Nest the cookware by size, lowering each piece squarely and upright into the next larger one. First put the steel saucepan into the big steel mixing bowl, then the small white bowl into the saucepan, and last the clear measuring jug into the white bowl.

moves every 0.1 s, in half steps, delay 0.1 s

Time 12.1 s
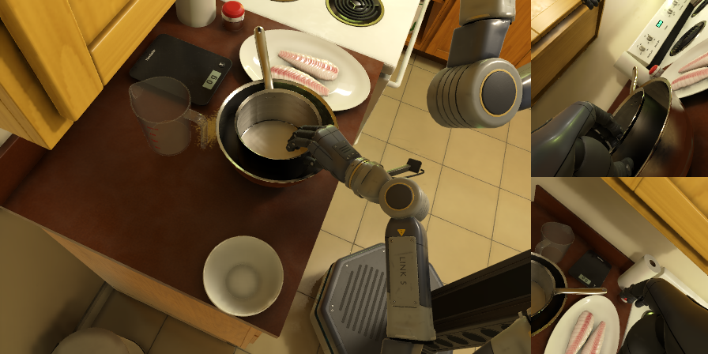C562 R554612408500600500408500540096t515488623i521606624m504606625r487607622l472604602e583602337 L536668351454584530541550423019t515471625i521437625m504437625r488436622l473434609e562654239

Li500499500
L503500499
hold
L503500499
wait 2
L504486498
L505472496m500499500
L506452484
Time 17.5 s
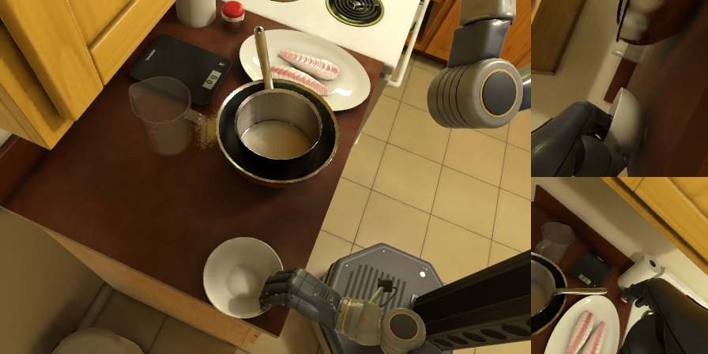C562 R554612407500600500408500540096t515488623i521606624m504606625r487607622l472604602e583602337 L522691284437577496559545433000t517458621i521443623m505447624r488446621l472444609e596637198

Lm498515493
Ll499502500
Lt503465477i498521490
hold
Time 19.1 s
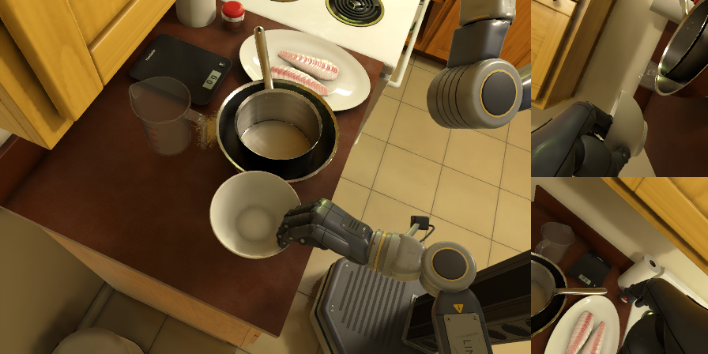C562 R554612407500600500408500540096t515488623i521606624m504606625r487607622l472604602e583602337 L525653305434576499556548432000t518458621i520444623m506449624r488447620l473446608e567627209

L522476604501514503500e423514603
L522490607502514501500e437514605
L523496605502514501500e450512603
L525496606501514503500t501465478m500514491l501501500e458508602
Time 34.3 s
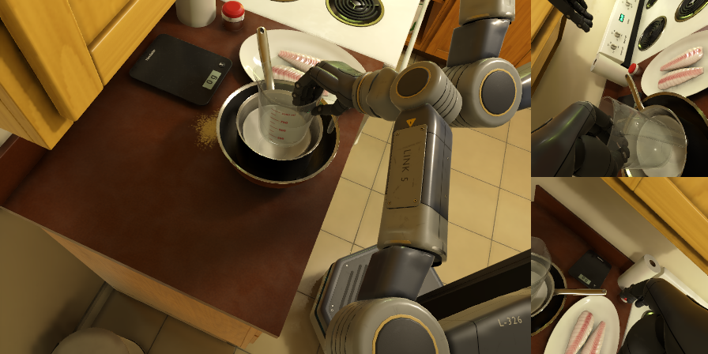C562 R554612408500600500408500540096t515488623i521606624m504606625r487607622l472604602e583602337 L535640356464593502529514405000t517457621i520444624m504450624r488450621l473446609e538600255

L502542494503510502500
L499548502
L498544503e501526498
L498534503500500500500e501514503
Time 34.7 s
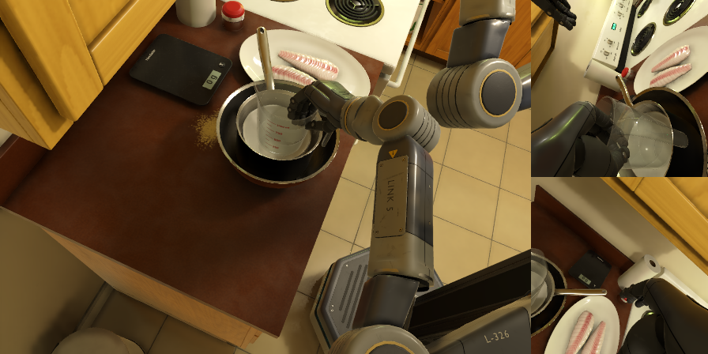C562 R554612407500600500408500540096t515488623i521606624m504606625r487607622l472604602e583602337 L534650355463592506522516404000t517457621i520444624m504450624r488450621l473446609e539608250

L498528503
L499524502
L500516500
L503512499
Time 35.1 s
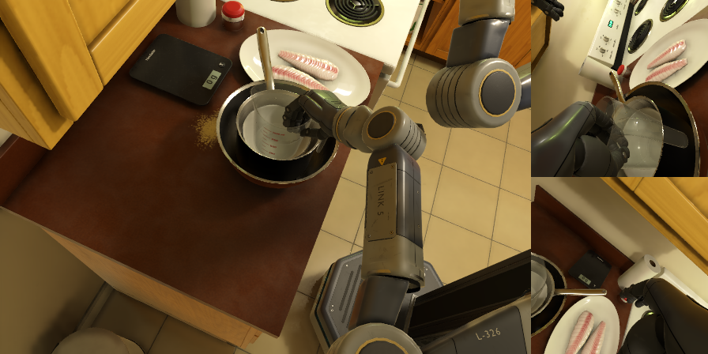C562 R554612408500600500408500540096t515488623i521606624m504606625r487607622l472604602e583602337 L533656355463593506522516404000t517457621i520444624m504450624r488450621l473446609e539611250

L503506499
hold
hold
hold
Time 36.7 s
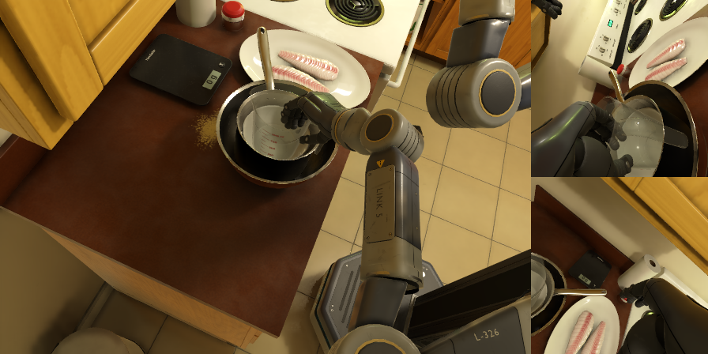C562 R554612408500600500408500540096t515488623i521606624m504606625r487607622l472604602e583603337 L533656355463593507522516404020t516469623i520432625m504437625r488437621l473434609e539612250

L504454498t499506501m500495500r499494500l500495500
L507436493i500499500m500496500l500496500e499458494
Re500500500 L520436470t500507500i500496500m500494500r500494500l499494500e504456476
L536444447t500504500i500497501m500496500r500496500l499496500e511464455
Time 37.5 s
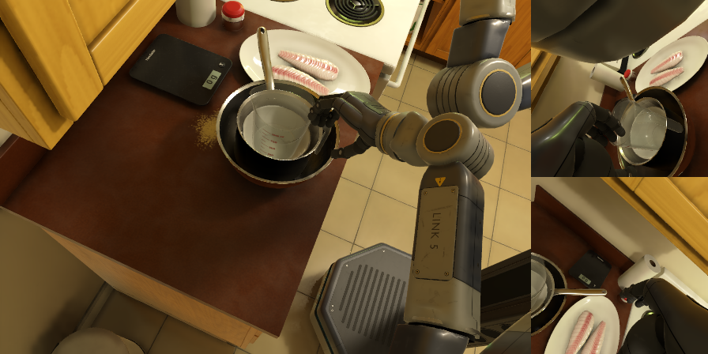C562 R554612407500600500408500540096t515488623i521606624m504606625r487607622l472604602e583602337 L543637338462592507522516404043t515482624i521424626m504424625r487424621l472421609e543601237

L547480430t500507500i500493500m500493500r500493500l500494500
L540482440t500503500i500497500m500498500r500497500l500498500
L530486460t500505500i500495500m501495500r500495500l500496500
L518492476
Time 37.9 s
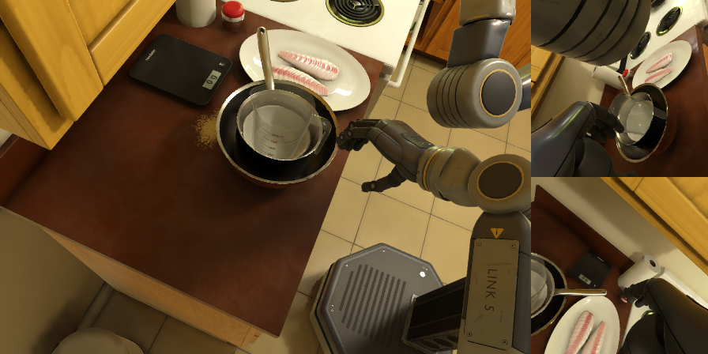C562 R554612407500600500408500540096t515488623i521606624m504606625r487607622l472604602e583602337 L552633325462592507522516404054t515488624i521418626m503418625r487418622l472416609e550600223

L508496491m500498500l500498500
L503498499
R503500502
hold
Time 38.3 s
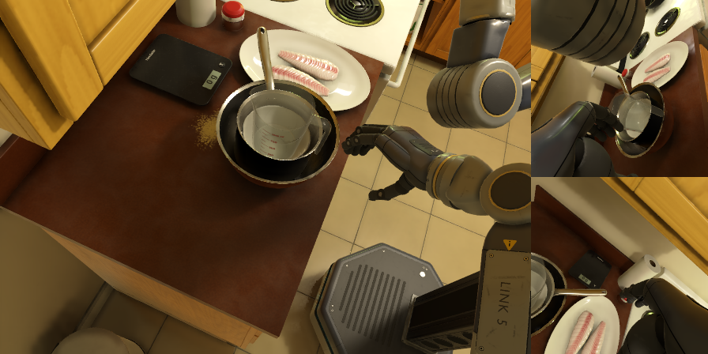C562 R554612407500600500408500540096t515488623i521606624m504606625r487607622l472604602e583602337 L553632322463592507522516404060t515490624i521416626m504416625r487415622l472413609e553600220

hold
hold
hold
hold
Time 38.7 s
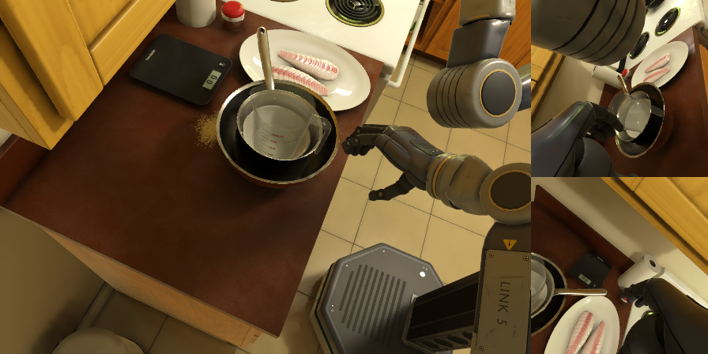C562 R554612407500600500408500540096t515488623i521606624m504606625r487607622l472604602e583602337 L553632322463593507522516404060t515490624i521416626m504416625r487415622l472413609e553600220

hold
hold
hold
hold
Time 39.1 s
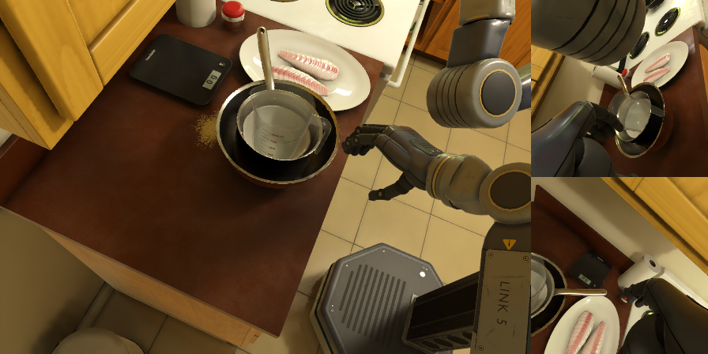C562 R554612408500600500408500540096t515488623i521606624m504606625r487607622l472604602e583602337 L553632322463593507522516404060t515490624i521416626m504416625r487415622l472413609e553600220

done
